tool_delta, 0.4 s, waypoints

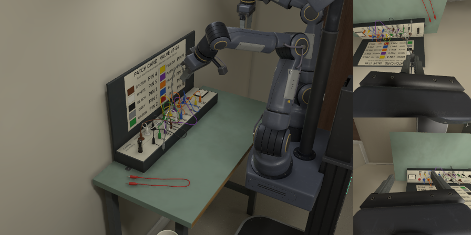R 319 647 1793, 0 100 -1, -42 0 -91, 100. L 32 639 1287, -43 82 38, -66 0 -75, 10. Base. Camera 1110, 0 53 85, 100 0 0

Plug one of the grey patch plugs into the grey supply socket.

R500500500 L501500500500500500490 B500500500
